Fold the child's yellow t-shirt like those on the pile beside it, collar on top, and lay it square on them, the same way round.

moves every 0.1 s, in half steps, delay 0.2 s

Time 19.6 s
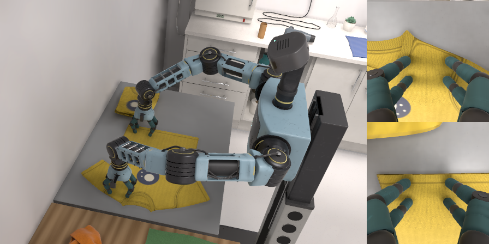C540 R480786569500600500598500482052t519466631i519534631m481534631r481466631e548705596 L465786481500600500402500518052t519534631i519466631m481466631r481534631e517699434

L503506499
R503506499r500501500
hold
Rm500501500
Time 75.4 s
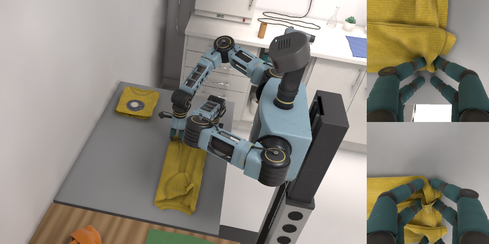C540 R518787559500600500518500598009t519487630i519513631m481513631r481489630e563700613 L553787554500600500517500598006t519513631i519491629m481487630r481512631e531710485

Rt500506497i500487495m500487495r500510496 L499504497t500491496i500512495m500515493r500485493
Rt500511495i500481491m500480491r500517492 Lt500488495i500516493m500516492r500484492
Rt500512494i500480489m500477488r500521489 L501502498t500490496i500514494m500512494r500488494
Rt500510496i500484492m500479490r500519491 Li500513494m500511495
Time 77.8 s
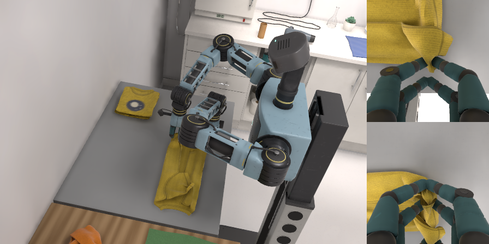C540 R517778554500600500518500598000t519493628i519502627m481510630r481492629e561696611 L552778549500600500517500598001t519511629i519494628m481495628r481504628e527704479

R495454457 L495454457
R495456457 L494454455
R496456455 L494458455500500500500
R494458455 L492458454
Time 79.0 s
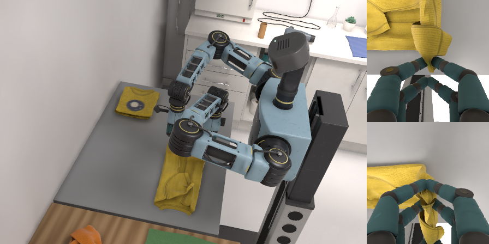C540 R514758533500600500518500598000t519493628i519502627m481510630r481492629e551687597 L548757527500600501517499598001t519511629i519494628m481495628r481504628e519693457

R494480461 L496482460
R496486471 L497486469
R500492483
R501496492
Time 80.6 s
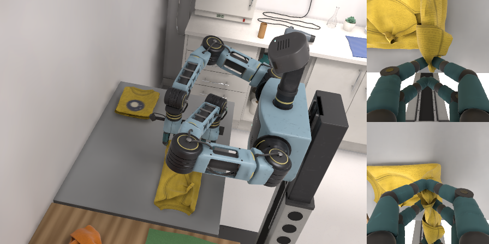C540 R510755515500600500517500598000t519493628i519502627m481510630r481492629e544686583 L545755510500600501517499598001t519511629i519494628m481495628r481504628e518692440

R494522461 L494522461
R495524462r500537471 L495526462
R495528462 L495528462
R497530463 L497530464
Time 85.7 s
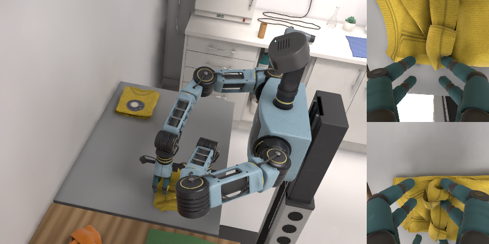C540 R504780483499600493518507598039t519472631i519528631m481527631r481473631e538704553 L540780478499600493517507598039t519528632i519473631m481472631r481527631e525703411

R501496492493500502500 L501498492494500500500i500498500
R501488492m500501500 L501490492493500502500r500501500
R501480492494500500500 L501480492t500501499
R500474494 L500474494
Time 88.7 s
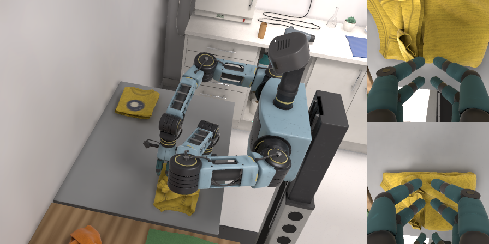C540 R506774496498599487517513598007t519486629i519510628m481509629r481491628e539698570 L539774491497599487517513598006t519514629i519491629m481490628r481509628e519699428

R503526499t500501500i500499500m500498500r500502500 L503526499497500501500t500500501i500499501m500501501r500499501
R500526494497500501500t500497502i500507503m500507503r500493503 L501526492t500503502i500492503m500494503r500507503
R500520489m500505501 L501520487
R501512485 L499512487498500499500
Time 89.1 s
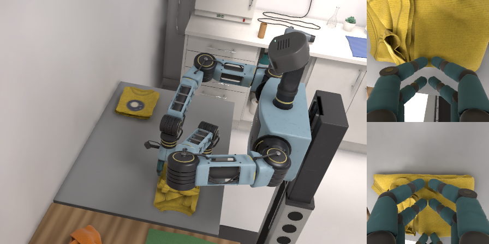C540 R507778499497599486517515598005t519488630i519509629m481509630r481490630e539700572 L540778493497599486517515597006t519513631i519491630m481490630r481509630e518701432

R500504483498500499500 L499504485
R499500480r500499500 L498500482
R497498480 L498498478
R498498478497500501500 L498498478499500502500
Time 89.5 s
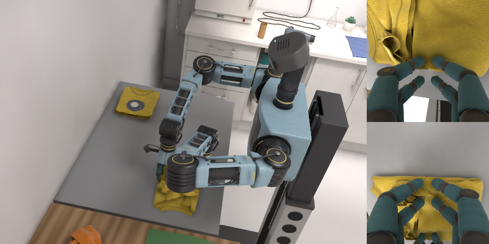C540 R506781496497599485517515597011t519486631i519513631m481514631r481486631e539702570 L539781491497599485517516597011t519514631i519487631m481487631r481513631e518702431

R499498476 L497500475
R499500476 L499500476497500501500
R497500473 L497500473
R497500473 L497500473
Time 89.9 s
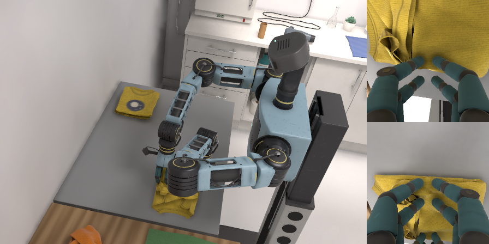C540 R505781493497599484517516597011t519486631i519514631m481514631r481486631e538703568 L539781487497599484517516597011t519514631i519487631m481486631r481514631e519702427

R497498473 L497500473
R497498473497500501500 L499500474
R497498475 L497498475497500501500
R499498476 L497498475
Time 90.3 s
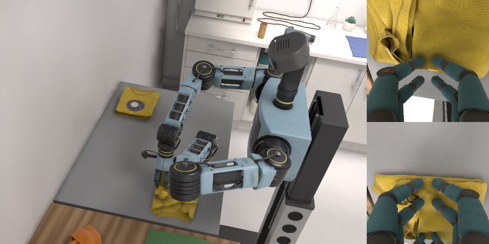C540 R505781488497599484517517597011t519486631i519514631m481514631r481486631e538704563 L538781482497599484517517597011t519514631i519487631m481486631r481514631e520701422

R498498478497500501500 L497498475
R499498476 L499500476497500501500
R499500476497500501500 L499500476
R499500476 L498500478
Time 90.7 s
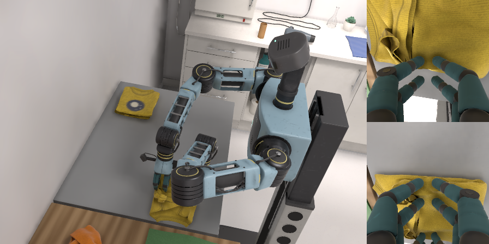C540 R504781484497598483517518597011t519486631i519514631m481514631r481486631e538705560 L537781478497598483517517597011t519514631i519487631m481486631r481514631e521701418

R498500478497500501500 L498500478498500499500
R498498478 L498500478496500500500
R498500478497500501500 L499500476
R498500478497500501500 L499500476
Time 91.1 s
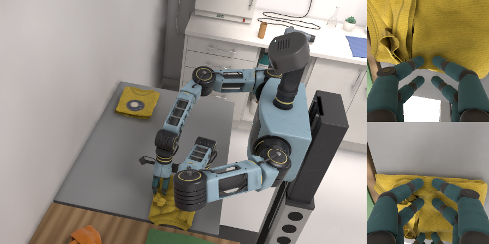C540 R503781480497598482517519597011t519486631i519514631m481514631r481486631e538706556 L537781474496598482517518597011t519514631i519487631m481486631r481514631e523701414

R498500478 L498500478
R500498478497500501500 L497500480
R500498483 L498500484497500501500
R501498487 L500498489
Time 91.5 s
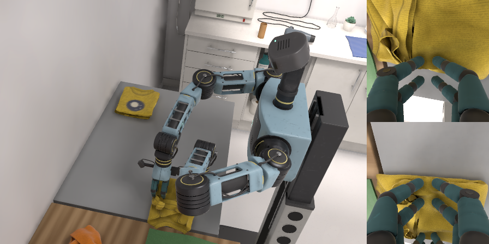C540 R502781476497598481517520597011t519486631i519514631m481514631r481486631e538707552 L536781470496598481517520597011t519514631i519487631m481486631r481514631e525700410

R500500494 L500498494
hold
hold
hold
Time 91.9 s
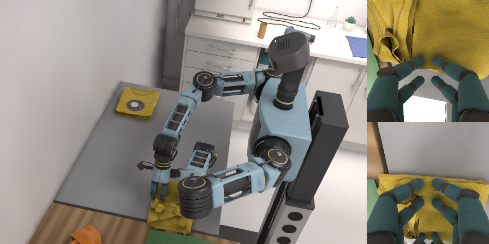C540 R502781473497598480516520597011t519486631i519514631m481514631r481486631e539708550 L535781467496598480517521596011t519514631i519487631m481486631r481514631e526700408

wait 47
R502494501 L502496501m500499500
R501488503t500499500i500501500m500501500r500499500 L502490501i500498500r500501500
R501480503 L504482501
R503476503t500498500i500502500r500498500 L504476501t500501500m500498500r500502500
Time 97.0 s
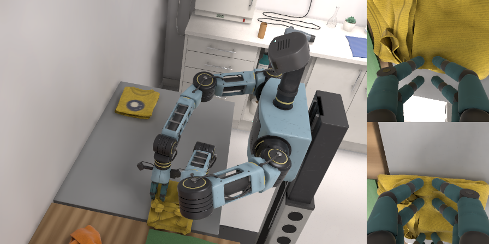C540 R502781473497598480516521596012t519486631i519514631m481514631r481486631e539708550 L535781467496598480517521596011t519514631i519487631m481486631r481514631e526700408

R503474503499502502500t500499500m500501500r500499500 L505474504
R505474504t500498500i500502500m500502500r500498500 L504474506t500502500i500498500m500498500r500502500
R502478505 L504480506499500497500
R503484508t500496500i500504500m500504500r500496500 L506486507t500504500i500496500m500496500r500504500
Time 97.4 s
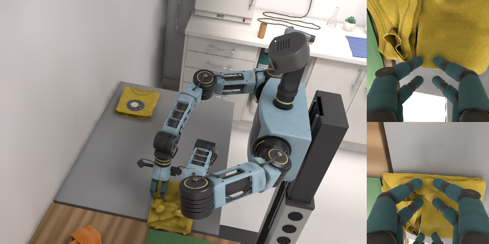C540 R502777473496598480517521596015t519484631i519515631m481515631r481485631e538706551 L535777467496598480517521596014t519515631i519485631m481484631r481515631e527699407

R504490512 L506490511
R506492517t500495500i500505500m500505500r500495500 L508494518500500500500t500505500i500495500m500495500r500505500e490494522
R508494523498500499500 L510496525e485492528
R510496530t500495500i500505500m500505500r500495500 L511496532t500505500i500495500m500495500r500505500
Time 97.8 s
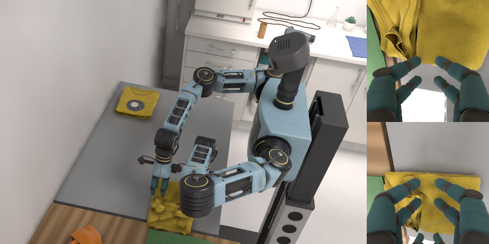C540 R502775474496598480517521596022t519481631i519519631m481519631r481481631e538704552 L536775468497598479517521596021t519519631i519482631m481481631r481519631e527698408

R512496535t500497500 L514496537
R512498537t500495500i500505500m500505500r500495500 L515498540t500505500i500495500m500495500r500505500
R514498537t500497500 L515498538
R512498535t500496500i500504500m500504500r500496500 L514498537t500504500i500495500m500496500r500504500
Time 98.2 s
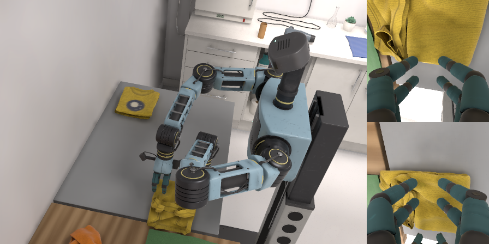C540 R503774479496598479517522596031t519476631i519523631m481523631r481477631e538703557 L538774473497598479517521596031t519524631i519477631m481477631r481523631e524697414

R511498532m500503500r500497500 L513498533i500497500
R510500530t500498500i500503500m500503500r500497500 L512500530t500502500i500497500m500497500r500503500
R510504525 L511502528
R508506523t500499500 L510506525t500501500
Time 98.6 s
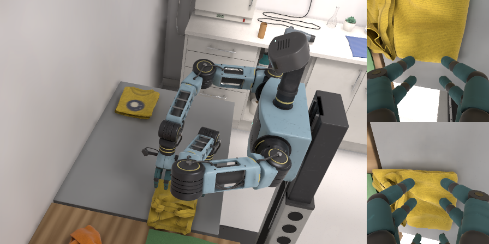C540 R505774484496598479517522596039t519472631i519527631m481527631r481473631e538702563 L539774479497598479517521596040t519528631i519472631m481473631r481527631e521697421

R509510521 L508510523
R507514520t500499500i500501500m500501500r500499500 L509514521t500501500i500499500m500499500r500501500
R506516517 L508516518
R505514515 L506516517
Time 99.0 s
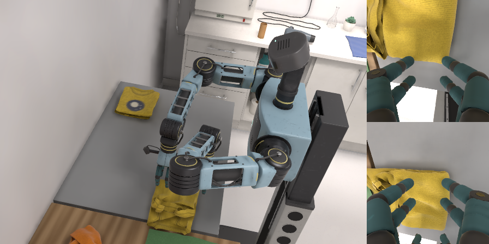C540 R506775488496598479517522596042t519471631i519529631m481529631r481471631e538702567 L541775483497598479517521596042t519529631i519471631m481471631r481529631e519698426

R506512513 L506514513
R505510510 L505510510
L504506506
hold
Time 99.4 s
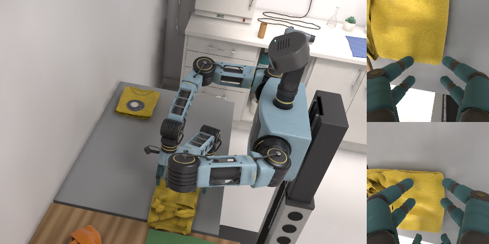C540 R507778490496598479517522596043t519471631i519529631m481529631r481471631e539703569 L541778486497598479517521596043t519529631i519471631m481471631r481529631e518700429

hold
hold
R504504501 L502502501
R504508501502500501500 L502506501
R506514502503500499500 L504514501502500501500
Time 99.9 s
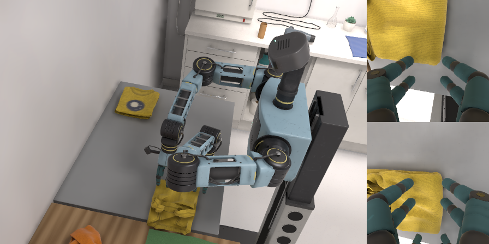C540 R507778491496598479517522596043t519471631i519529631m481529631r481471631e539703570 L542779486497598479517521596043t519529631i519471631m481471631r481529631e518701430

R507518505 L504518501
R507520505503500499500 L506520502
R507520505 L506520502502500501500
R507518505503500499500 L504518501
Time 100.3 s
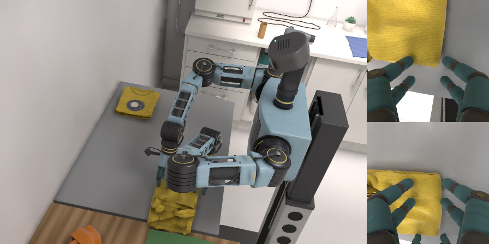C540 R507781491496598480517520596043t519471631i519529631m481529631r481471631e539704569 L542781486497598480517520596043t519529631i519471631m481471631r481529631e518702431

R507516503 L504514501502500501500
R506510502502500501500
hold
L502500501
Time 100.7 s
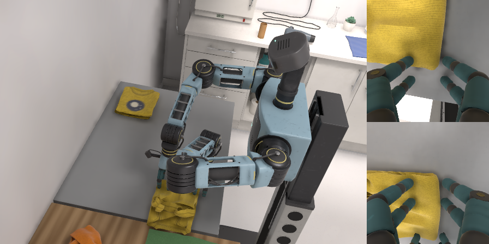C540 R508784492497598481517519597043t519470631i519529631m481529631r481471631e538705569 L542784487496598481517520597043t519529631i519471631m481471631r481529631e518703431

L502500501
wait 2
L502500501
R502502501 L502502501
L502504501
R502504501t499499500
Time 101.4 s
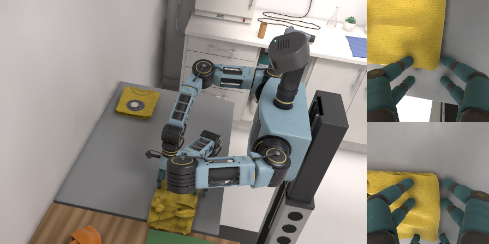C540 R508784492497598482517519597043t519470631i519529631m481529631r481470631e538705569 L542784487496598481517519597043t519529631i519471631m481471631r481529631e518704431

R503504499 L503504499
R503504499 L503504499
Rt500503499i500496499m500496499r500505499 L503504499t500497499i500504499m500504499r500496499
R502502501t501508498i500488497m500488497r500512497 L501506498t500494499i500509499m500510498r500490498
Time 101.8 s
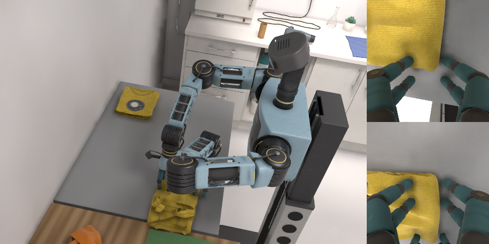C540 R508785492497598481517519597044t518470631i519529631m481529631r481470631e538706569 L542785487496598481517519597043t519529631i519470631m481471631r481529631e518704431

Rt501513497i500481495m500481495r500519495 Lt500498499i500503499m500503499r500496499
R502502501t500512497i500482495m500483495r500518495 L500506500t500501500i500499500m500498500r500501500
Rt500507499i500491498m500491498r500510498 Lt500503501i500496501
R500502500t500503501i500498501m500498501r500503501 L502504501r500505501
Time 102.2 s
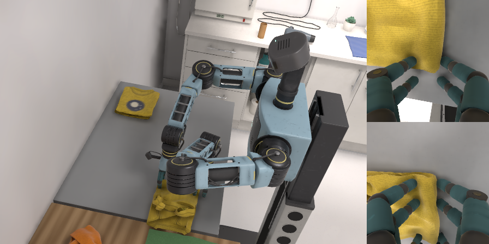C540 R508786492497598481517519597023t519479629i519517628m481518628r481482629e538706568 L542786486496598481517519597035t519526630i519475630m481476630r481524630e518705431

Rt500500502i500503503m500502503r500499502 Lt500504501i500497501
Ri500503503r500498502 Lt500504501r500506501
R502502501i500503502m500502502 Lt499505502i500498501
L502502501r500507502
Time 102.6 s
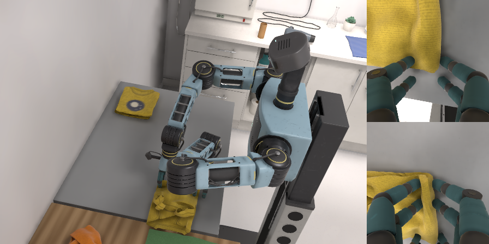C540 R508786492497598481517519597016t519482630i519514629m481515629r481486629e538706568 L542786486496598481517519597037t519525630i519472631m481472631r481525630e518705431

Rt500500501i500502500m500501500r500498501 Lt500500501i500503500m500503500r500499501
R502502501t500497501i500505501m500504501r500494502 L502504501t500495499i500510498m500509499r500491499
Rt500493501i500508501m500508501r500490502 Lt500492498i500514497m500512498r500487497
Rt500493500i500508501m500509501r500489502 Lt500496499i500507498m500506499r500493498
Rt500493500r500489501 Lt500501501i500499501m500498501r500501501
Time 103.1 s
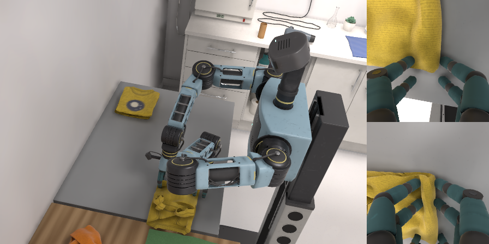C540 R508786492497598481517519597020t519481631i519518630m481517630r481485629e538706568 L542786487496598482517519597035t518525631i519473631m481474631r481525631e518704431

Ri500504500r500490501 Lt500502501i500498501m500496501r500503502
Rt500497500i500504500m500504500r500492501
R502504501i500504500m500504500r500494501 L502502501
Rm500505500
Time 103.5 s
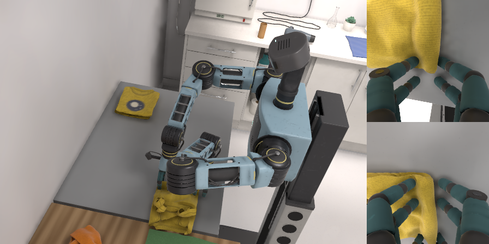C540 R508786491497598481517519597034t519473631i519524631m481524631r481475630e538706568 L542786486496598481517519597026t518520630i519478630m481478630r481519630e518705431

Ri500501500m500501500r500498500 L502504501
Rt500504499i500494499m500494499r500507499
Rt500509498i500488497m500487497r500514497
Rt500512497i500482495m500482495r500519495 L502502501
Rt500509498i500487496m500487496r500514496
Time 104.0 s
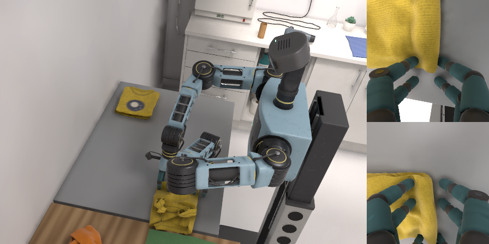C540 R508786492497598482517519597036t519472631i519524630m481524630r481472631e538706568 L542786486496598481517519597026t518520630i519478631m481477630r481519630e518705431

R501502503t500505500i500495500m500495500r500507499
Rt500501501i500501502m500500502r500501501
R502504501t500500501i500503502m500502502r500499501
R502504501t500500501i500503502m500502502r500499502
